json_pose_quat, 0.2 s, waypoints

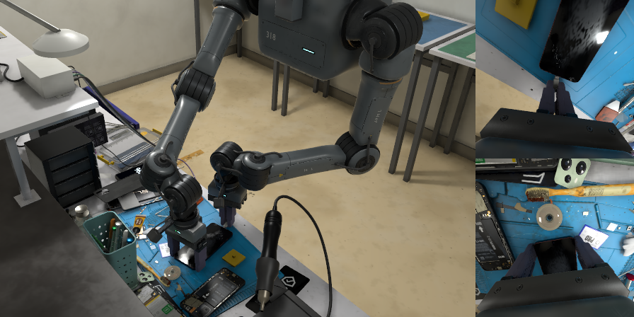R 488 72 17, 0 0 -100, 23 -97 0, 75. L 321 28 17, 0 0 -100, 44 -90 0, 9. Base. Camera 946 801 910, -53 -63 -57, -76 64 1
{"right": {"position": [0.488, 0.072, 0.017], "rotation": [0.001, 0.993, 0.117, 0.001], "gripper": 0.075}, "left": {"position": [0.321, 0.028, 0.017], "rotation": [0.000, -0.975, -0.224, 0.000], "gripper": 0.009}, "base": [0.000, 0.000, 0.000]}

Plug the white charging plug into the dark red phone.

{"right": {"rotation": [0.001, 0.993, 0.116, 0.001], "gripper": 0.066}, "left": {"position": [0.323, 0.023, 0.017], "rotation": [0.001, -0.978, -0.210, 0.000], "gripper": 0.000}, "base": [0.000, -0.001, 0.000]}
